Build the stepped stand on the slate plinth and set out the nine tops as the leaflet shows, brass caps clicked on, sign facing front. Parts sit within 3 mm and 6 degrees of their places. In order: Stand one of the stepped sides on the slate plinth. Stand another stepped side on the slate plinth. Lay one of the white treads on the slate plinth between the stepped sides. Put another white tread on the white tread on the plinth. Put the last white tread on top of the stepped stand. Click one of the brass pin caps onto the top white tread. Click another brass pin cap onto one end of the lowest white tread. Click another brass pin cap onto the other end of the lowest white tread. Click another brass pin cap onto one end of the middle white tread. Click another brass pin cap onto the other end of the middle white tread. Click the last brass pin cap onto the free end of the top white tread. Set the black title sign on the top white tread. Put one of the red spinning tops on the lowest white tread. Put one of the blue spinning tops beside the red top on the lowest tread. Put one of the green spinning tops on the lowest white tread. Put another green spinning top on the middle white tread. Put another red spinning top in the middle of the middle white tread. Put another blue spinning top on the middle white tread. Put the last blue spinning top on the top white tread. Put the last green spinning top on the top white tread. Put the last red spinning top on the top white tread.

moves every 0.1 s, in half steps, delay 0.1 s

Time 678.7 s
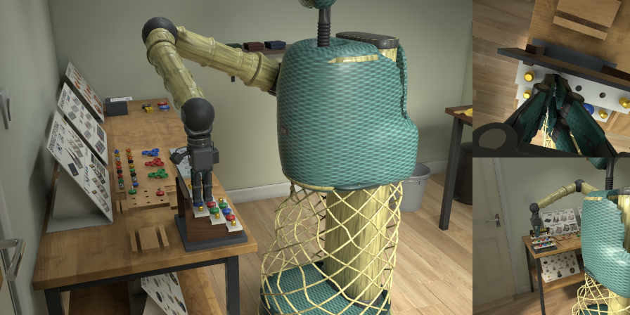C521 R476650554500600500473500596005e438553662

hold
hold
hold
R500500500500500500513
hold
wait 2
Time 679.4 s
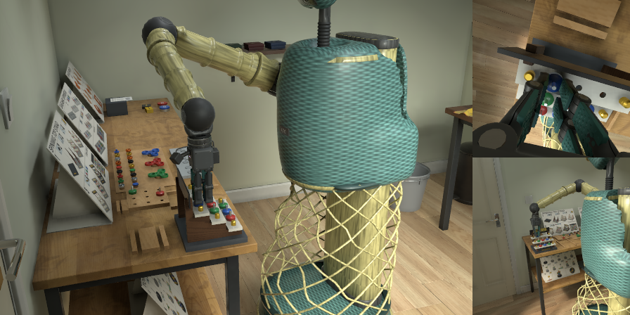C521 R476650554500600500473500596019e438553662

R500492500
R500478500
R498466508
R496458522e496482530
R491466547500500500503e488484551
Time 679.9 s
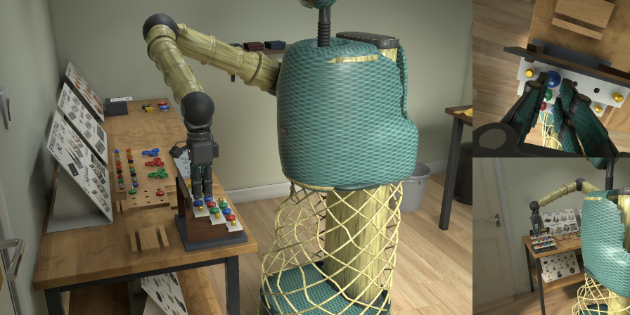C521 R476643556500600500473500596019e438550665

R483492574e478488571
R478510594e474494584
R476516601e474496592
R473518603e475500597
R469516604e478504600
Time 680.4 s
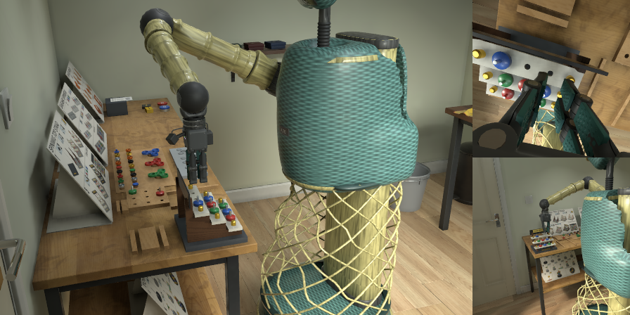C521 R470645581500600499473501596022e431548689

R462518599e480510600
R451520594e482514601
R440520589e487516598
R430520580e490522595
R421520569e490528587
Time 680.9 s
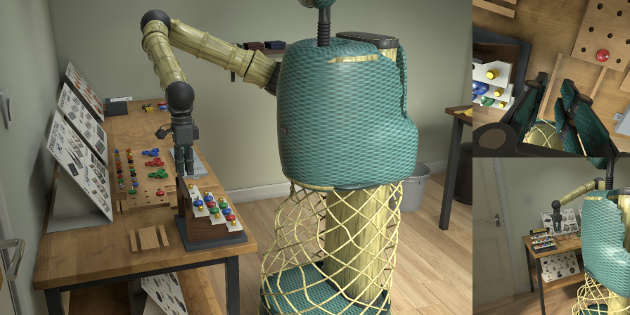C521 R455650606500600499473501596022e427552717

R411518558e494530575
R405518550e496528565
R402518545e497526555
R402518539e498524545
R401518537e498528539
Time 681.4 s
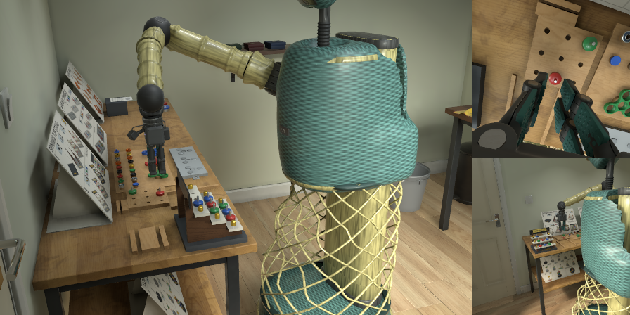C521 R429655620501600499473501596022e426561735

R412528534e496528530
R437542526e494528515
R461548514e493526504
R484542504e493520496
R496526499e495510495
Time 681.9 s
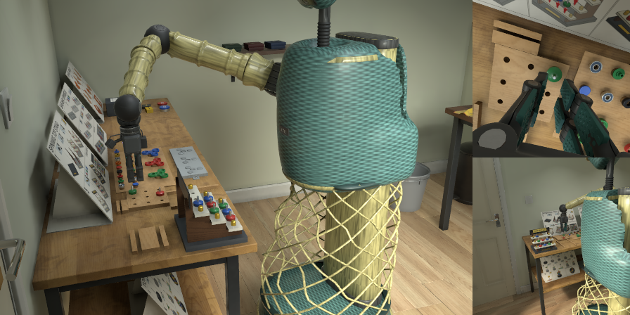C521 R414666626501600500473500596022e424568739

R502510499e499504498
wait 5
R502498499
hold
R501500498
R501500498
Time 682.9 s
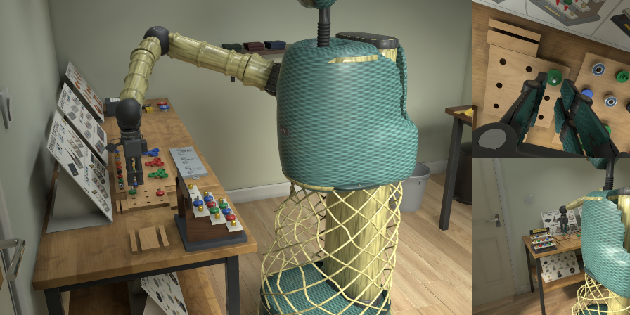C521 R414667626500600500473500596022e424568739

hold
R500502500
R500510500
R500522500
R500526500
R500524500
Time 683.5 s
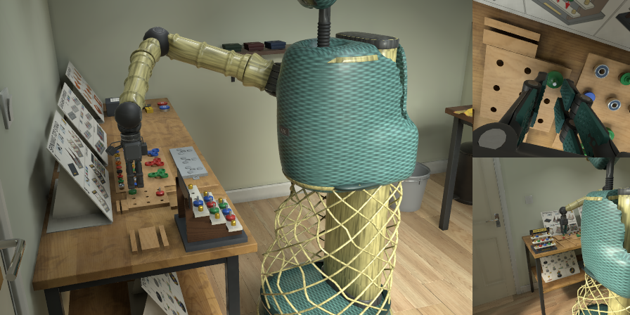C521 R414671626500600500473500596022e423570738

R502514501
R502504501501500498500
hold
R500500500500500500478
hold
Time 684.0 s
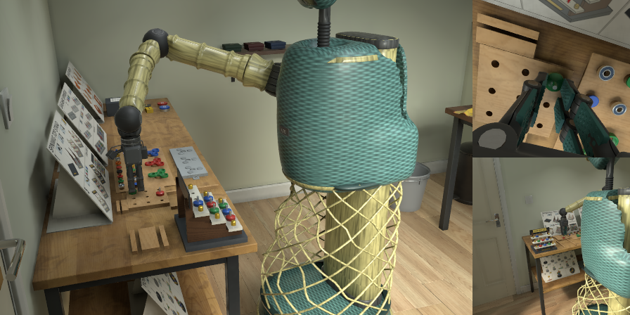C521 R414673626501600500473500596016e423571737

hold
hold
R501498498
R501486498e501500504
R502470499e504492509
R516452496e507480506
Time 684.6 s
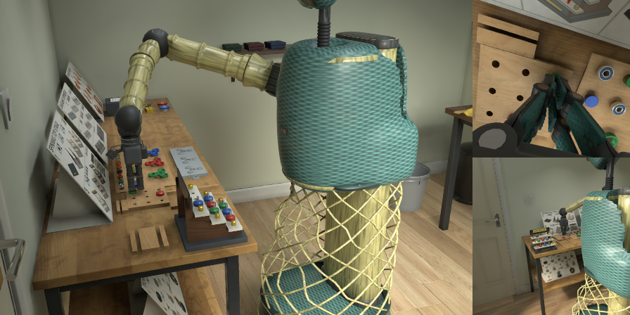C521 R414671626501600500473500596005e423570738

R532442490e510470503
R559450483e508468492
R581462477e508468479
R593470472e506468472
R597470471e505470466
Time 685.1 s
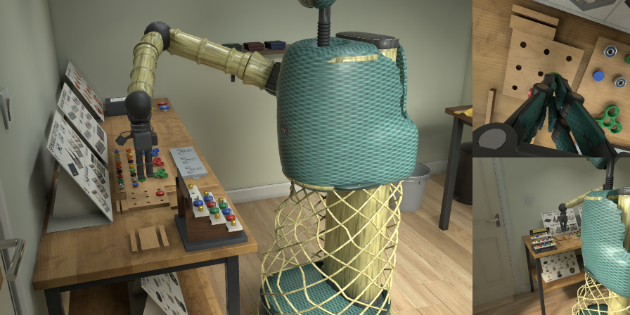C521 R429659622500600500473500596005e426561735

R596470467e504468462
R594470462e505470452
R588468452e506468440
R583468442e508468427
R573468431e509470417
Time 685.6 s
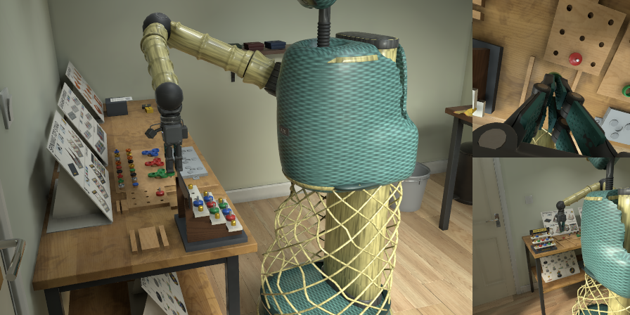C521 R454650611500600500473500596005e428552719

R561468422e510474411
R549468412e513480408
R542470408e516484407
R535470404e518486407
R529470402e519490408
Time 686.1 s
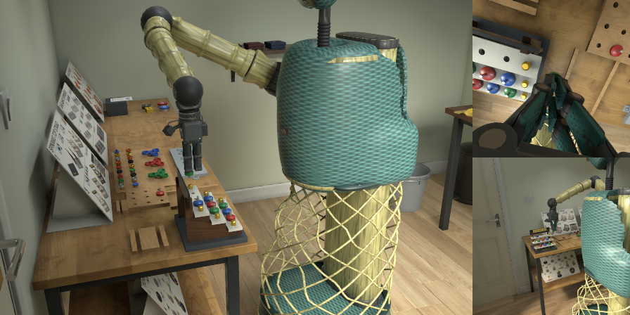C521 R469642588501600501473499596005e432546693

R524474405e522494415
R523482411e522498421
R519504433e516506436
R512526456e507516452
R506536479e499518473
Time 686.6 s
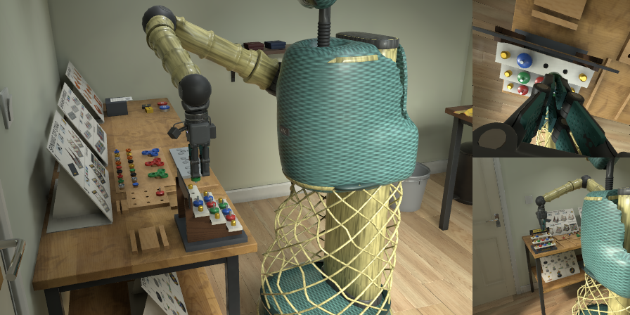C521 R475638566501600501473499596005e437547673

R502532492e497514487
R501516498e497508495
R500504500
hold
R499500502
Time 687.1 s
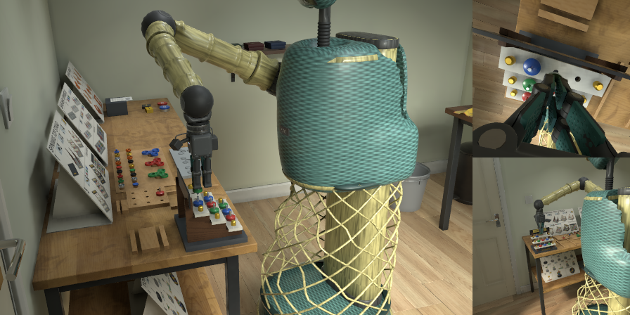C521 R475644564501600500473500596005e436549672

hold
hold
R494506500
R490514499
R492518498
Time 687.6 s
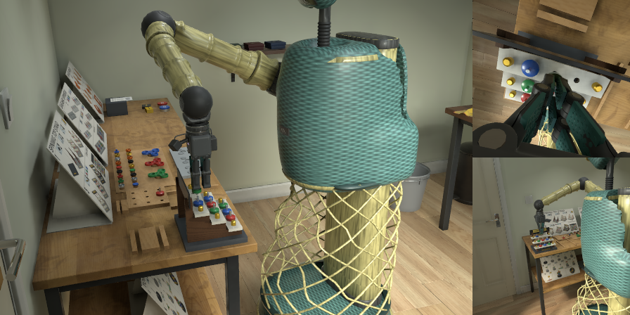C521 R474645564501600500473500596005e435550672

R496518499
R500518500
R502518501
R500510500
R500502500
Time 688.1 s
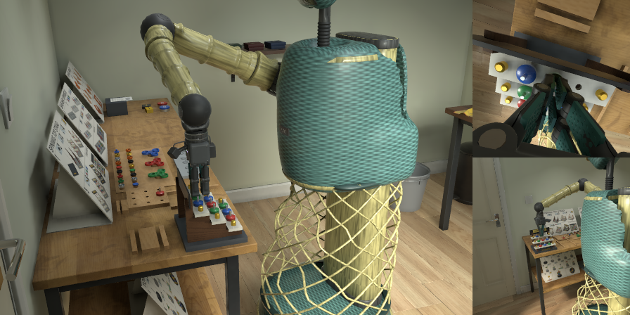C521 R474650564501600500473500596005e435551670

hold
hold
R500500500500500500513
hold
hold
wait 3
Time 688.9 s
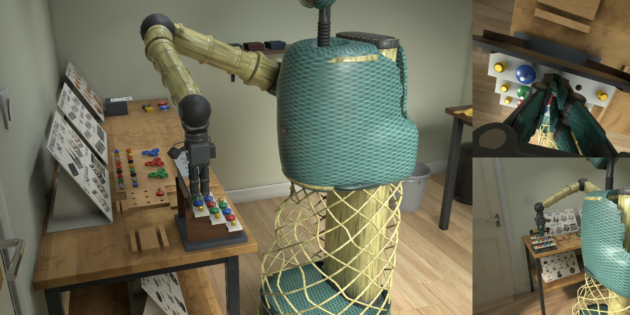C521 R474650564501600500473500596019e435552671

R500496500
R500486500e499500504
R500476500e500494508
R499466510e501486519
R495460526500500500503e499480533
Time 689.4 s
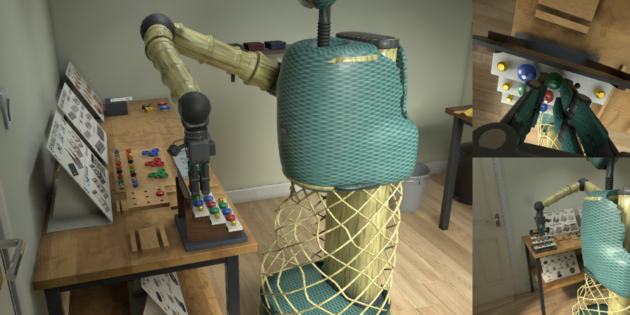C521 R473646564501600500473500596019e435550673

R490478551e492484552
R486502573e483494568
R482518586e479502577
R479522592e478506585
R472524594e482508588
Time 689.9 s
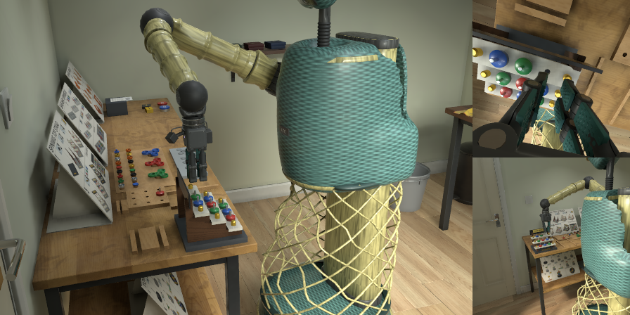C521 R470644582500600499473501596022e431548692

R464524592e483512591
R454524585e485516589
R444526580e488522588
R434526573502500501500e489524584
R428524565e491528578
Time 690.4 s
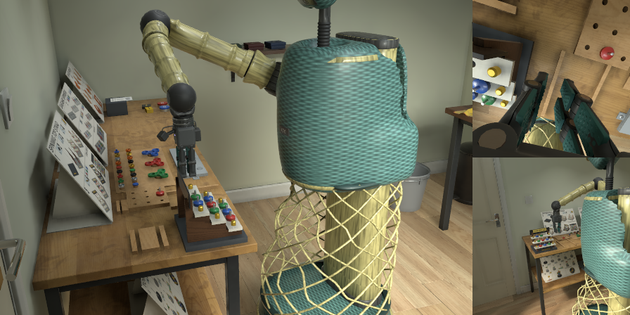C521 R457651605501600499473501596022e427553717

R427526563e496524576
R430530559e498526568
R445540543e494530544
R463550527e492530521
R482546512e493522504
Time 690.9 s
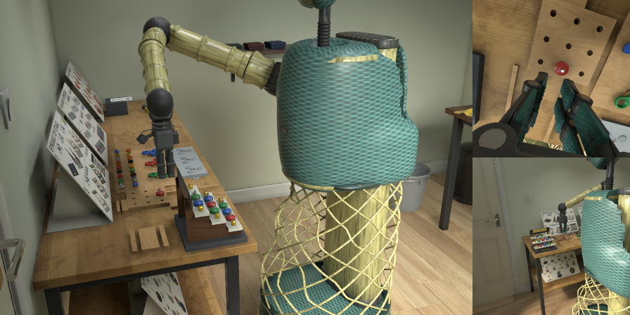C521 R440661620501600500473501596022e425562732

R495532503e495514496
R500516500e497506495
Re499502498
hold
hold
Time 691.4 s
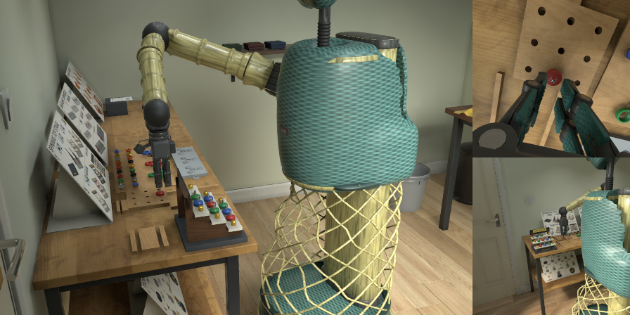C521 R438667621501600500473500596022e424564732

R501512498
R501522498
R502526501
R502524501
R500514500
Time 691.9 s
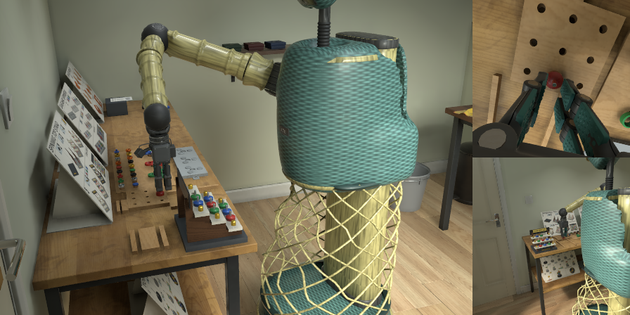C521 R438671621501600500473500596022e423566730

R500504500
hold
R502500501500500500478
hold
hold
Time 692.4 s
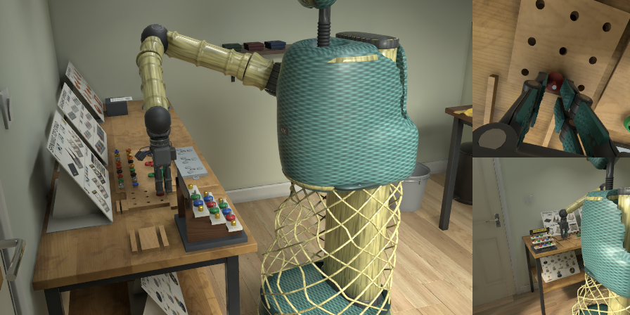C521 R438673621501600500473500596008e423566730

hold
R501496498
R501486498e501500504
R502470499e504492507
R514450494e509474505
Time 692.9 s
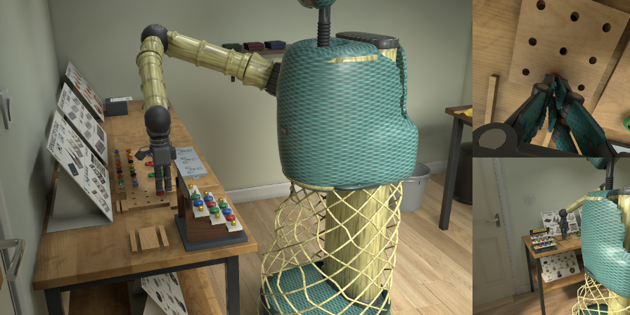C521 R438671621501600500473500596005e424565731

R530436481e511464491
R553438465e509462467
R574448452e509462446
R582456446e510462434
R579456441e512464428
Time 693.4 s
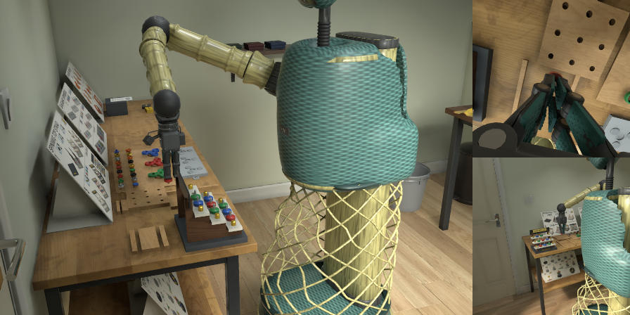C521 R452656613500600500473500596005e427555721

R569454432e513464423
R559454421e513472416
R547454411e515476415
R535456410e517480417
R527458410e519482418
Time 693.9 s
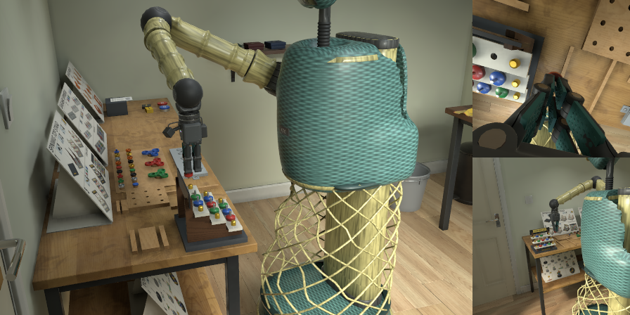C521 R468643592500600501473500596005e431547698

R522466413e520488422
R515492431e513500437
R511516453e505512454
R505530476
R502532494
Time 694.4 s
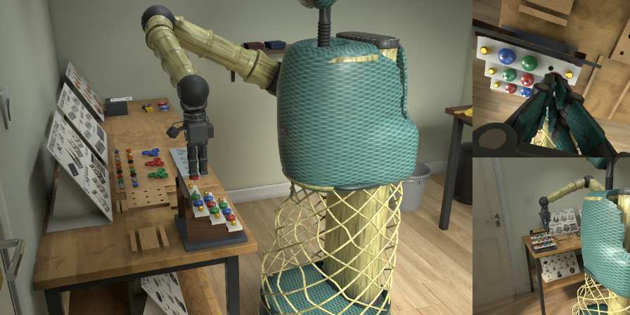C521 R473640574501600501473499596005e434547681

R500518500
hold
hold
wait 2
R499500502
hold
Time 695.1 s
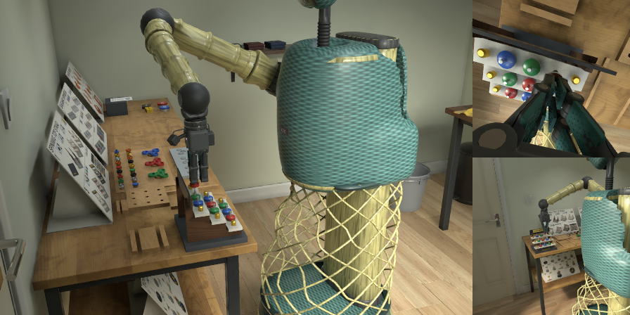C521 R472644574500600500473500596005e434548681

R499500502
hold
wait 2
R496506499
R490514497
R493518496
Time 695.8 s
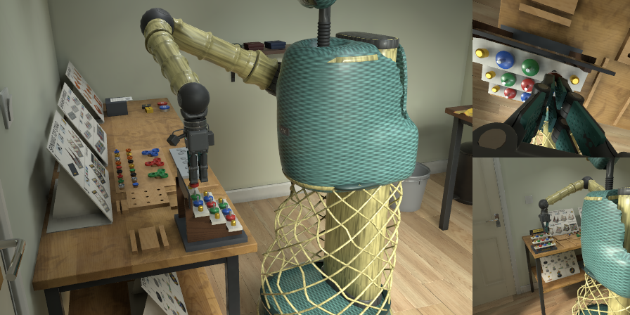C521 R472645574500600500473500596005e433549681

R499516498
R502516501
R502516501
R500512500e495512496
hold
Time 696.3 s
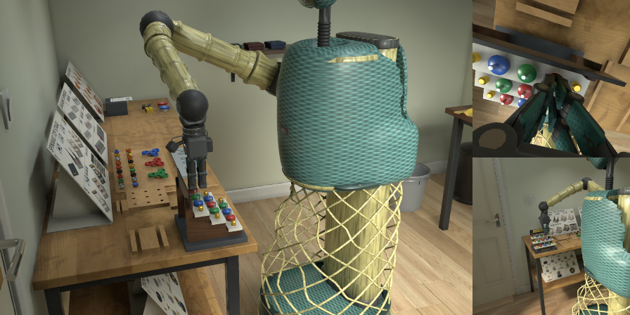C521 R471649574500600500473500596005e432551680

hold
hold
R501500498500500500513
hold
hold
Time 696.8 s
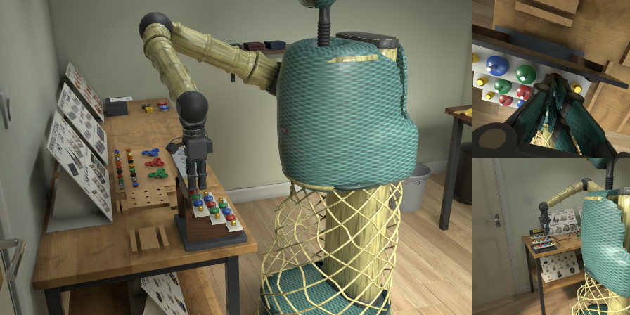C521 R471650573500600500473500596017e432551680

hold
R502494501
R500482500
R500462500
R502440501e508476515
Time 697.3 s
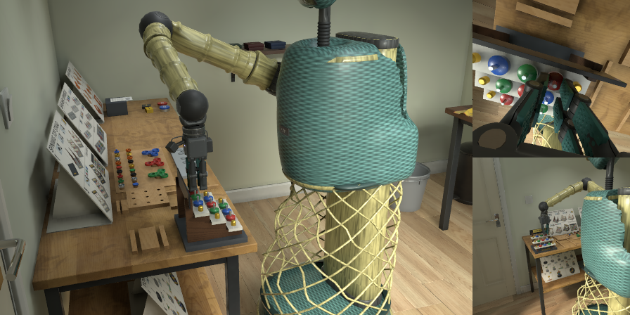C521 R471647573500600500473500596019e433549681

R506422502e511470520
R512412503e517462519
R519412505500500500540e520460518
R526418505500500500540e519462514
R521438506502500501540
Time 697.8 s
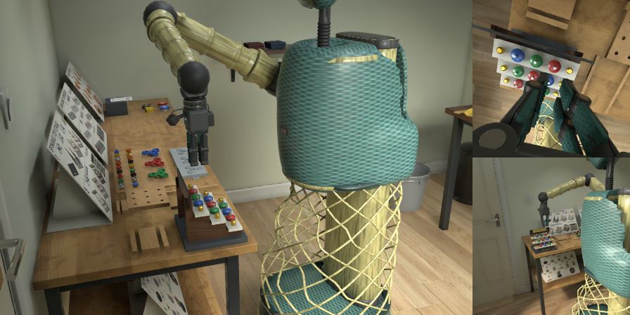C521 R474625574500600500473500596029e437539686

R515460504502500499530
R508480500501500498500
R504492501
R502498501
hold
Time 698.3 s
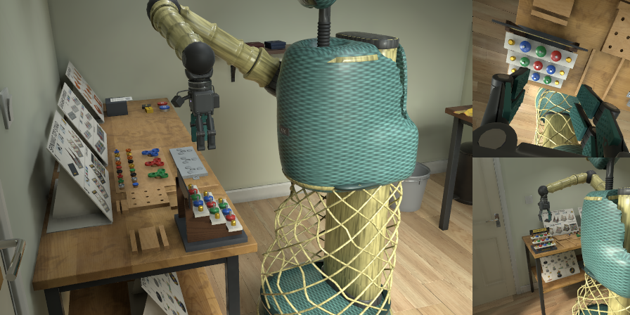C521 R477617575501600500473500596070e439536687

hold
hold
hold
hold
hold
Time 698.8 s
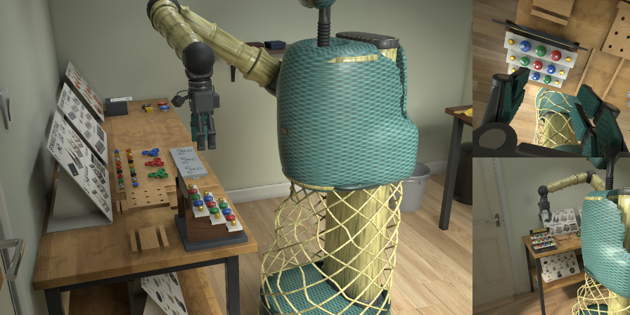C521 R477617575501600500473500596070e439536687

hold
hold
hold
hold
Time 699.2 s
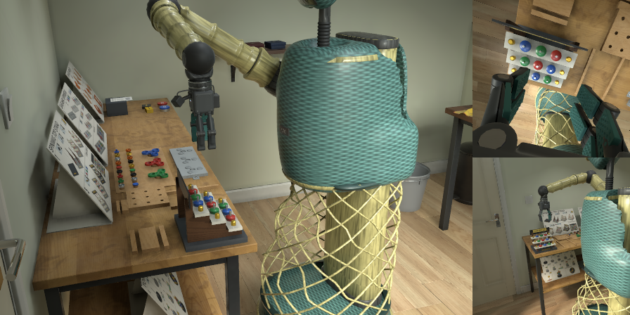C521 R477617575501600500473500596070e439536687

hold
R500500500
done
